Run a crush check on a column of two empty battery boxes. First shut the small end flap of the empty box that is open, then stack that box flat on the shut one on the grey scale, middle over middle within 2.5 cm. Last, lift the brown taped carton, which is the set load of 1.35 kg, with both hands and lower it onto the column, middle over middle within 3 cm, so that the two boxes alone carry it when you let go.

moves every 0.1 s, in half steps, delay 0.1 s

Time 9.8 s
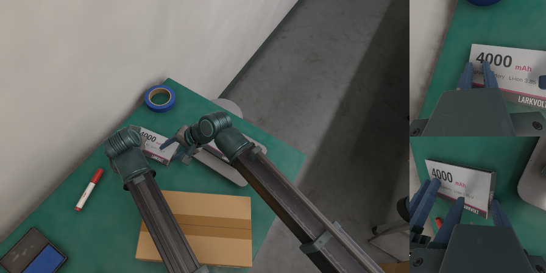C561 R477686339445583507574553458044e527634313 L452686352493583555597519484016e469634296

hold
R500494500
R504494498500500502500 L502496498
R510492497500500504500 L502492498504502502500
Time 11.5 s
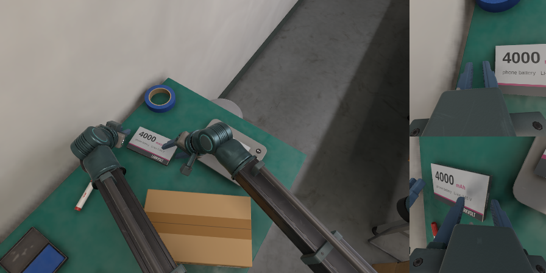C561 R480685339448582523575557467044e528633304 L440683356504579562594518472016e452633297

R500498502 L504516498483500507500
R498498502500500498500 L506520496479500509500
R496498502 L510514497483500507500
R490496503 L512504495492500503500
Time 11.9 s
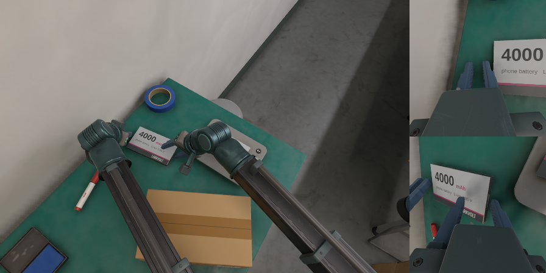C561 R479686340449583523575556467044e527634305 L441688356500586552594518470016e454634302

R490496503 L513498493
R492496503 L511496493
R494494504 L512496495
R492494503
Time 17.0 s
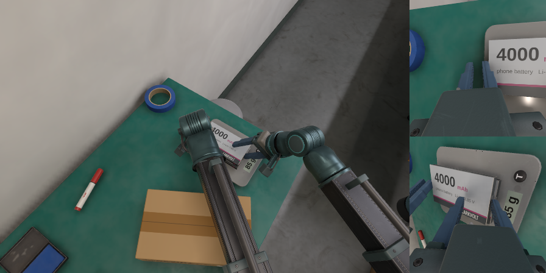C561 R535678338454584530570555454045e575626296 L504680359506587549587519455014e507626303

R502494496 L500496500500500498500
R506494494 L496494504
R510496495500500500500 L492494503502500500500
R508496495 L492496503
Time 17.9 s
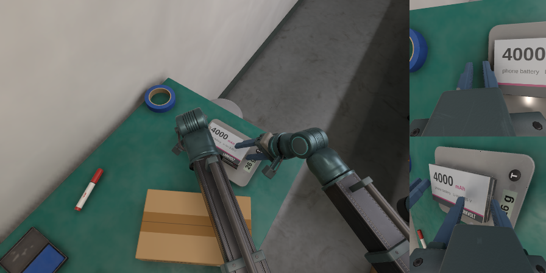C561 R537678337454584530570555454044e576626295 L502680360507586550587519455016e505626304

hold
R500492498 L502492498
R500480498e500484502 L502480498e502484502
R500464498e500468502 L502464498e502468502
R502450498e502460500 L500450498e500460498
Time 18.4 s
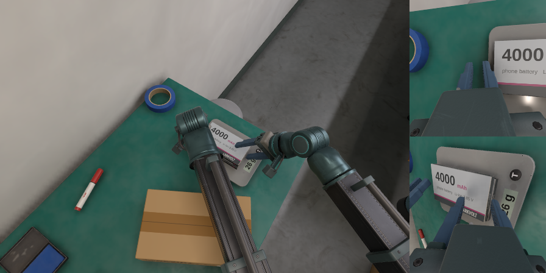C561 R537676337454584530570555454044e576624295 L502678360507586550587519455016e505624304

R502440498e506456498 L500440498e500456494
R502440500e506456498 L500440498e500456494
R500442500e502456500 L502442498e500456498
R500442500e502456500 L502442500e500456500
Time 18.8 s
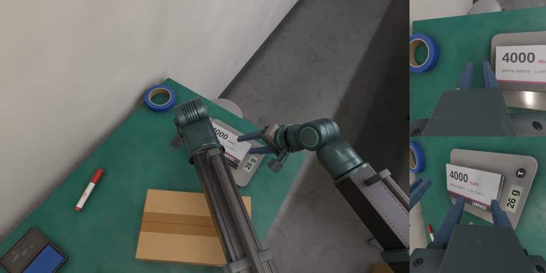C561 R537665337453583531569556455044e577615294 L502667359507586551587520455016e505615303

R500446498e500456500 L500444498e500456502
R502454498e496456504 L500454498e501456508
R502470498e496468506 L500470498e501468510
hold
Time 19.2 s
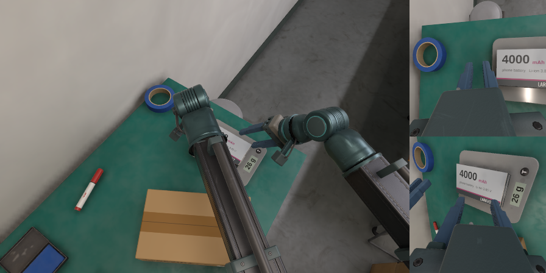C561 R537656337454584530570555455044e577605295 L502658360507586550587519455016e505605304

hold
hold
hold
R501496488502498498472 L495496488498498500500
R502498476504496496500 L486498473498496498500
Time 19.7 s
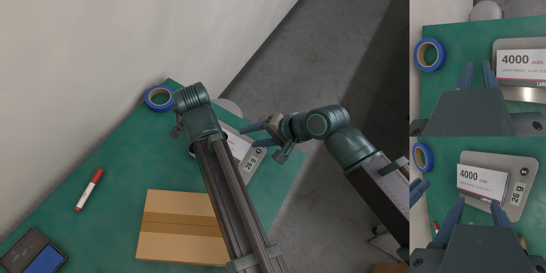C561 R537656337454584530570555455044e576603294 L502658359506587550587519455016e505603304

R505498460507494492500 L476498450496494494500
R510500449511492489500 L465498431497492492500
R511500439511490485500 L456498419495490490500
R513502433511488485500 L454500414495490490500
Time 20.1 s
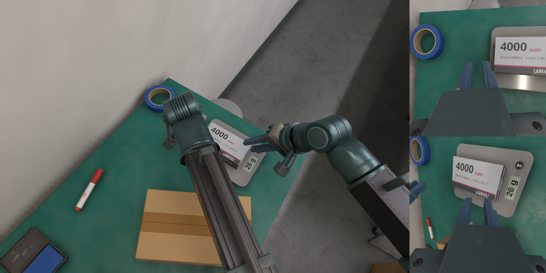C561 R538656330458585532575553460016e576603287 L497658350508587548590515459016e500603296

R511504433511486485500 L454500412495490490500
R513504433509486483500 L452500410495488490500
R511504431509488483500 L452500410493488489500
R513502431507488484500 L452500412493490489500
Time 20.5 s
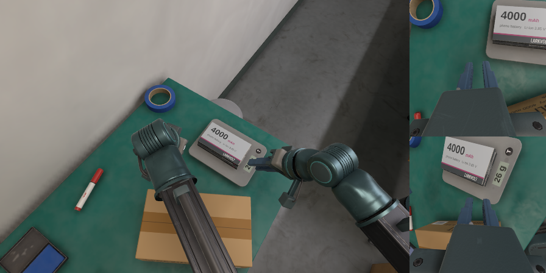C561 R541658313466587536585545473016e575603267 L485659329511588545594505467016e488603276

R513502433507486484500 L452500412493490489500
R511502433507486482500 L454500412493488489500
R511502433505486482500 L454500410493488491500
R513502433503486484500 L454500410493488491500
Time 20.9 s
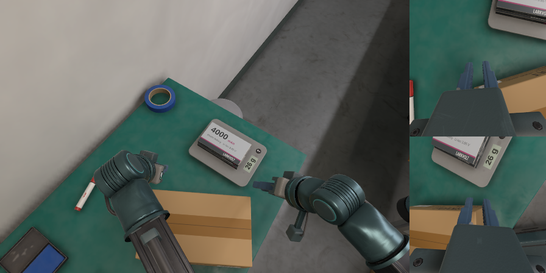C561 R543659301472588538592536483016e575603256 L476660312515589542596496474016e480603265

R513502433503486484500 L452500412491488491500
R513502433503486482500 L452500412491488491500
R513502435503488484500 L456500417492490493500
R510502443503488486500 L461500425494492494500
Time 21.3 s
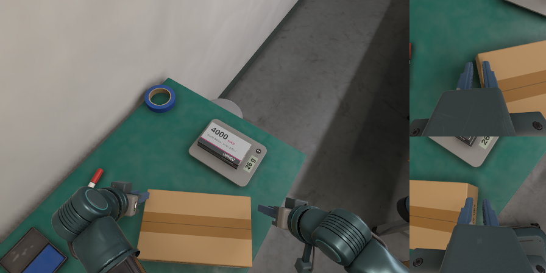C561 R545660285481590538597523496016e574603240 L464660291518591538598488484016e469603247

R509502457501490490500 L472500444494492496500
R506500472500494494500 L483500465
R503500486 L493498483498498500500
hold
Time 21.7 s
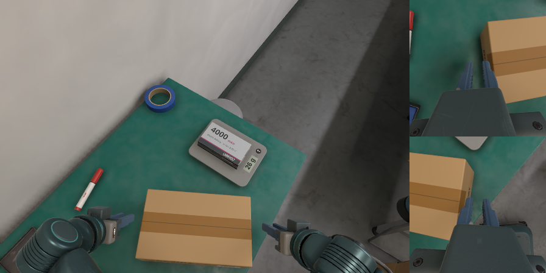C561 R547660277484591538599517501016e574603235 L458661281519591536598485489016e465603241

hold
hold
L502498498
R502508498e500510502 L502506498e498510500
R502524498e500526500 L502522498e498526500
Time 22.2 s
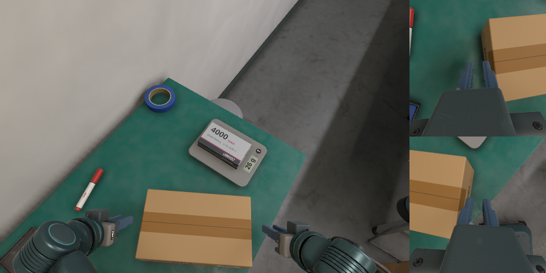C561 R546661276484591538599516502016e574604235 L458661280518592536598484489016e465604240

R502540500e500538504 L502540498e500538502
R502550500e498544506 L502548500e500544504
R502552498500500500500e498546506 L502550500e500546506
R502546498e500544502 L500546498e498544502
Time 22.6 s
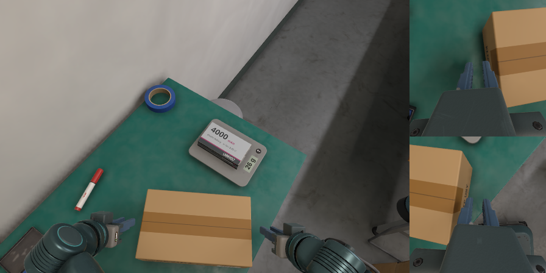C561 R547668276484591537599516501016e574611235 L458668280518592535598485489016e465611240

R502534498e502540496 L500534498502500498500e496540496
R502516498e502520498 L502516498e496520498
hold
hold
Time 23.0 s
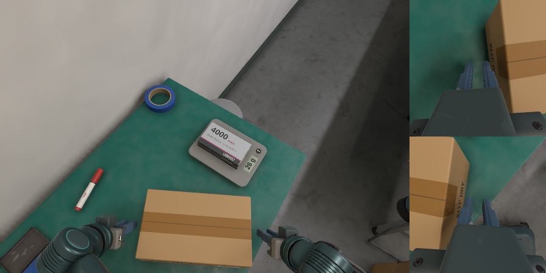C561 R547676276484591538599516502016e574619235 L458676280519591536598484489016e464619240

hold
hold
R496498500 L506496500
R490498501 L510496501
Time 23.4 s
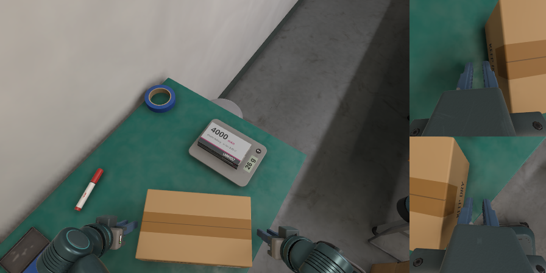C561 R547676276484591538599516501016e574618235 L458676280519591536598484489016e464618240

R484498501 L516496501
R480498501 L518496501500502500500
R482498501 L518496501
R486498501 L516496501
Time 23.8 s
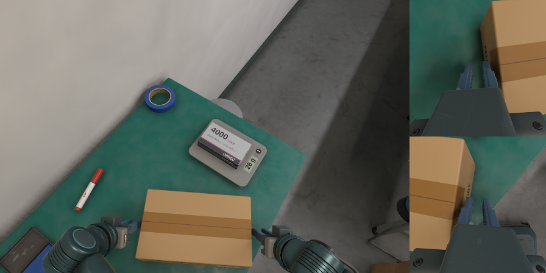C561 R542676277485591538599516501016e570618236 L462676281519591536598484488016e467618241

R490498501 L514496499
R490498499 L514496499
R488498499500500500500 L516496499
R486498501 L518496499
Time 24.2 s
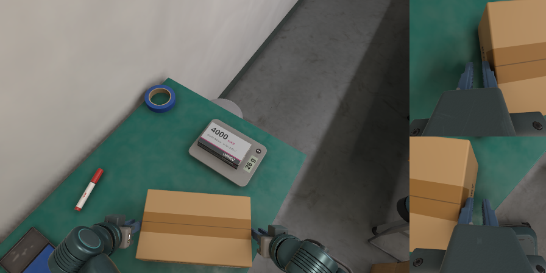C561 R541676277485591538599515501014e569618236 L463676281518591536598485489014e468618240

R484498501 L520496499
R484498501 L520496499
L520496499
hold
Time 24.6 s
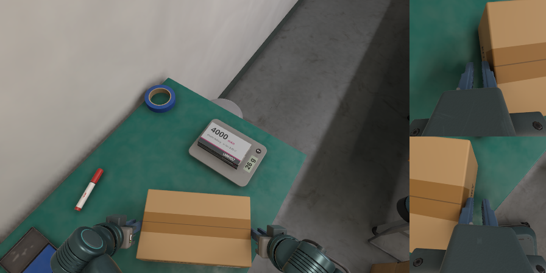C561 R541676277487591538599514500013e567618236 L463676281517592536598486489013e469618240

hold
R484494501 L520492499
R484482501e494484506 L520480499e508484499
R484462501e496468504 L520460499e508468499
R486446499500498506500e498456500 L520442495e504456496
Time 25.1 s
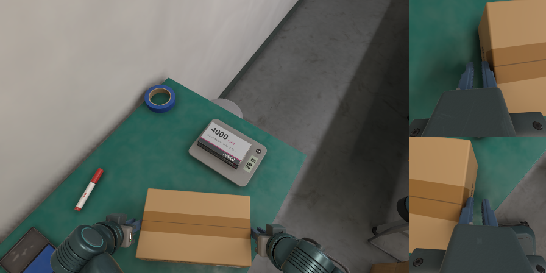C561 R540673277488592537599513500013e567615236 L463673281517592536598486489013e470615240

R486440497e500454498 L520436495e503454492
R486440499e500454496 L520438497e502454494
R486448499e498456502 L520446497e504456498
R486462499e496466506 L520460497e506466502
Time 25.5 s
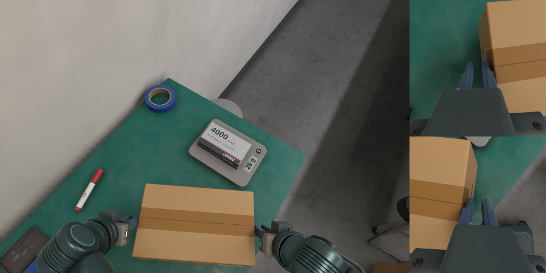C561 R541662277488592538599513500013e567604236 L463662281517592536598486489013e470604240

L520478497
hold
hold
hold
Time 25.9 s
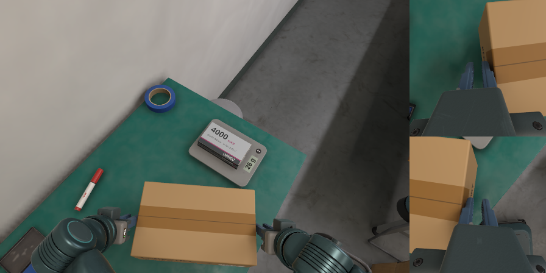C561 R541661277488592537599513500013e567603237 L463661281516592536599487489013e470603240

R487492507 L524490504
R491492517 L525490514
R496494532 L530492528
R499494544 L535492543
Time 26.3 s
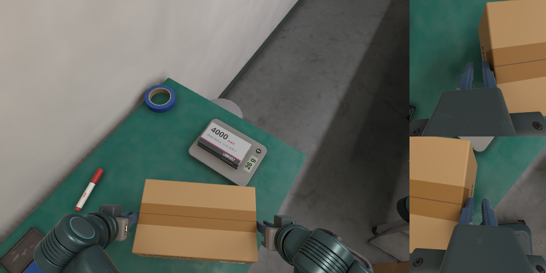C561 R542660281488592537599513500013e567602240 L464660284516592536599487489013e471602243

R504494558 L540492559
R507494571 L543492569
R510494579 L546492578
R512494581 L546492580
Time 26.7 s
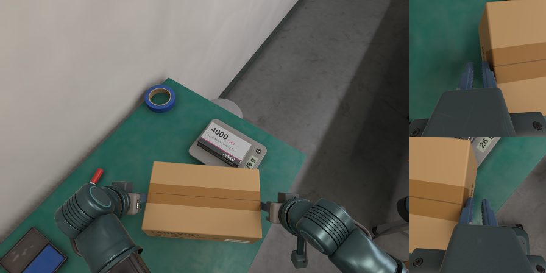C561 R546660293488592537599513500013e569602249 L468661297516592536599487489013e473602253

R512494583 L548492580
R512494583 L548492580502502494500
R512494583 L548492582
R510492581 L548492582
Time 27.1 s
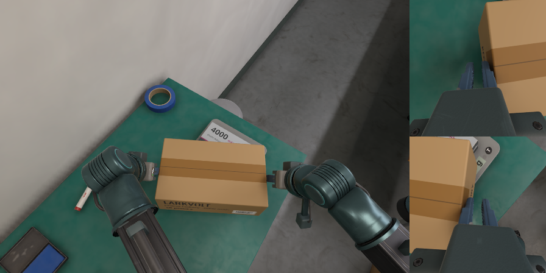C561 R551661311488592537599513500013e572603264 L473661314516592536599487490013e477603268

R510492581502496506500 L546490582
R510492583 L548490580
R510492579 L546490578
R509492575 L547490574
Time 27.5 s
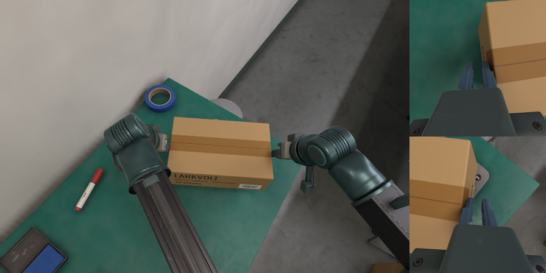C561 R557661329488592537599513500013e576603281 L479661332516592536599487490013e481603285

R505492565 L543490563
R502492552 L538490551
R496490534 L534490535
R493490520 L528490522
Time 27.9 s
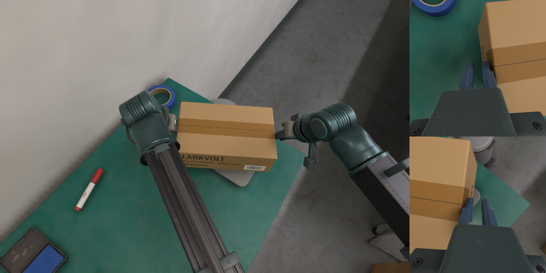C561 R561661342488592537599513500013e579603294 L483661345516592536599487490013e484603298

R487492509 L525490510
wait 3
R484492497
R484494497 L522492498
R484496497 L522494498
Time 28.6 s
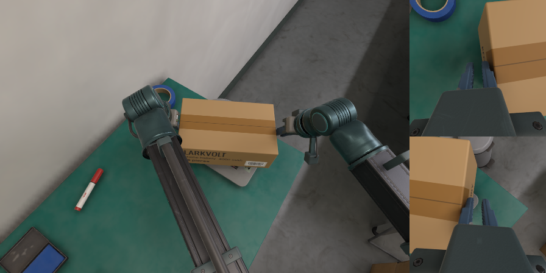C561 R562661344488592537599513500013e580602297 L484661347516592536599487490013e484602301

R484496497 L522496500
R484498497 L522498500
R484500497 L520498497
R484500497 L520500497
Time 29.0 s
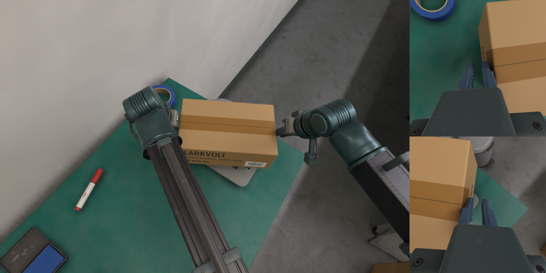C561 R562662344488592537599513500013e580604297 L484662347516592536599487490013e484604301

R484500497 L520500497
R484500499 L522500498
R484502499 L522500498
R484502497 L522500498
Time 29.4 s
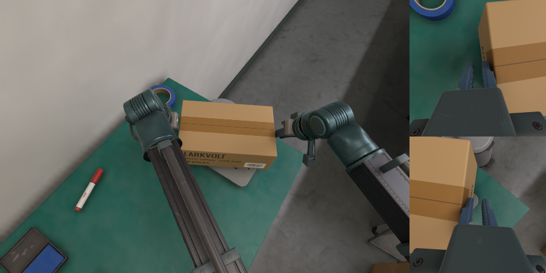C561 R562664344488592537599513500013e580605297 L484664347516592536599487490013e484605301

R484500497 L522500500
R502494498500500500500 L502494498500500500500
hold
hold
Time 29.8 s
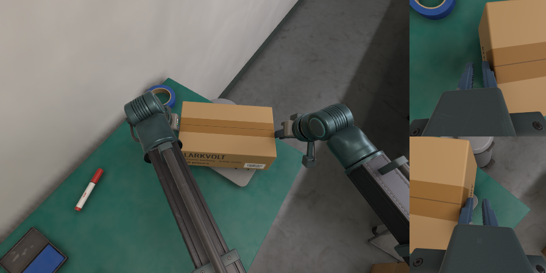C561 R562664344489592537599512500016e579606297 L483664347515592536599488490015e485606301

R498496498
hold
hold
R500496498 L504494498
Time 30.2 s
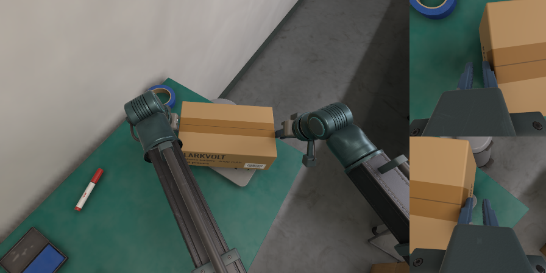C561 R562664344489592537599512500015e580606297 L483664347515592536599488490015e484606301

R504496498 L498494498
R514496497 L490494499
R524496496500500500540 L480494499500500500540
R536496497500500500540 L468496500500500500540
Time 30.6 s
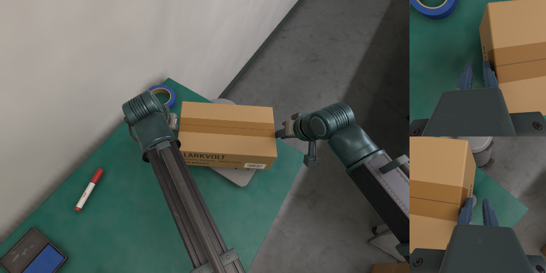C561 R563664344488592537599513500016e581606297 L482664347516592536599487490016e483606301

R544496497500500500540 L458496501500500500540
R540496497500500500540 L462496501500500500540
R530496496500500500540 L472496500500500500540
R518496497500500500533 L484494499500500500540
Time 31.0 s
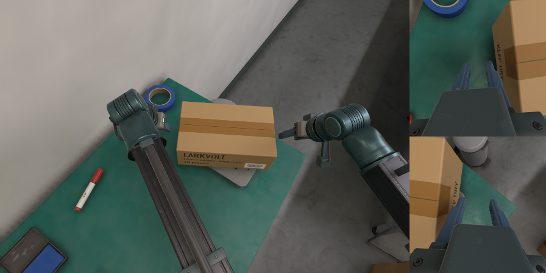C561 R572664344488592537599513500054e589606296 L474664347516592536599487490040e475606302

L492494497502500500533
L500496498
L502496498500500500500
hold
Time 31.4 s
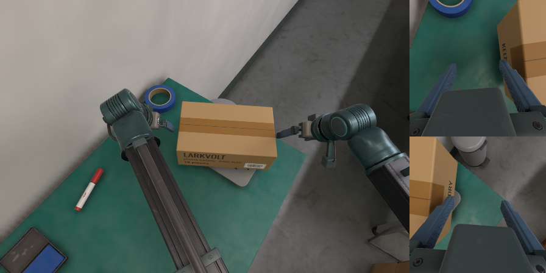C561 R574664343488592537599513500080e590606296 L472664347516592536599487490080e474606302

hold
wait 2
R502490498 L500490500
R502478498e502484500 L500478500e500484502
R502464498e502468500 L500464498e500468500
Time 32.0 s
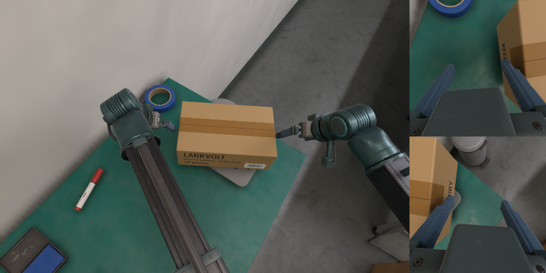C561 R574663343488592537599513500080e590605296 L472663348516592536599487490080e474605302

R500450498e502460498 L502450496e500460496
R500440498e503456492 L502438498e498456494
R500438498e503456492 L502436498e496456494
R502442498498500500500e502456498 L500442498e498456498
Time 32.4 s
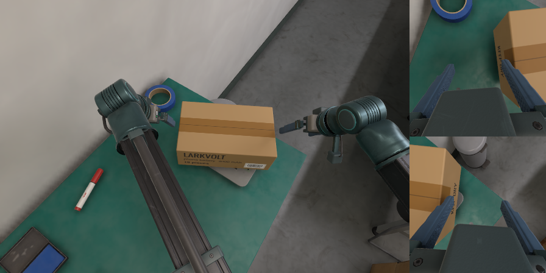C561 R574655343488592538599513500080e590598296 L472655347516591537599487489080e473598302

R502444498e502456500 L502444500e500456502
R502442498e502456500 L502442500e500456500
R500444500e500456500 L502442498e500456500
R500444498e500456502 L500444498e500456500
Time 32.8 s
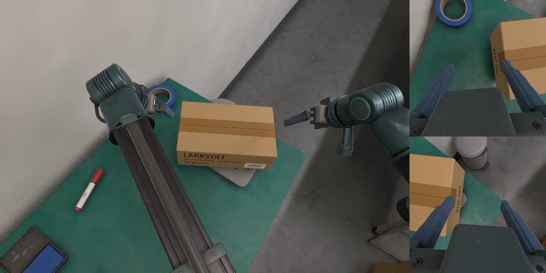C561 R574645343487591538599513500080e590588295 L472645348517591538598486489080e473588301

R502446498e500456502 L502446498e500456502
R502454498e500456506 L502454498e504456506
R502470498e497470508 L502468498e502470506
hold
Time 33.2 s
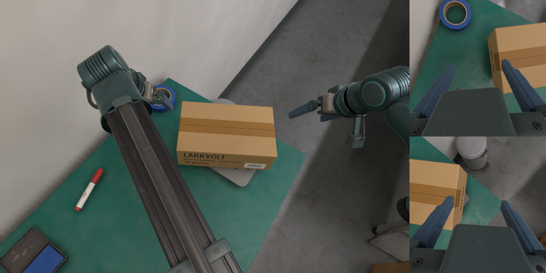C561 R574636343488592537599513500080e590578296 L472635347516592537599487490080e474578302

hold
hold
hold
hold
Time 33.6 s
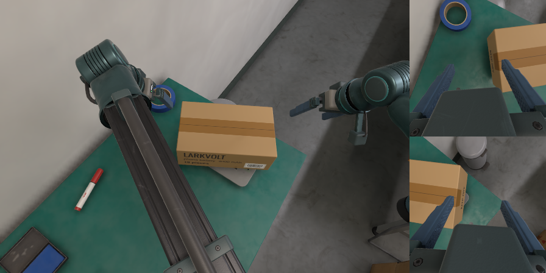C561 R574634343488592537599513500080e590576296 L472634347516592536599487490080e474576302

hold
hold
hold
hold
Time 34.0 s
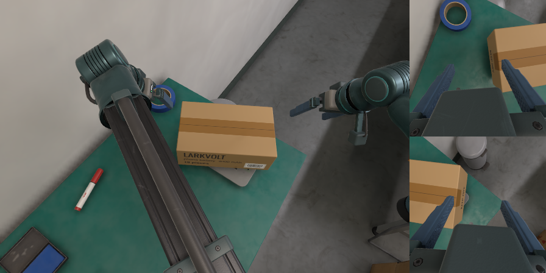C561 R574634343488592537599513500080e590576296 L472634347516592536599487490080e474576302

hold
hold
hold
hold
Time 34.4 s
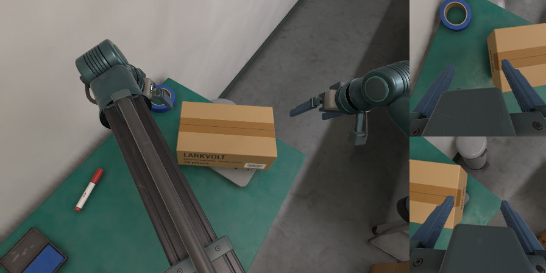C561 R574634343488592537599513500080e590576296 L472634347516592536599487490080e474576302

done
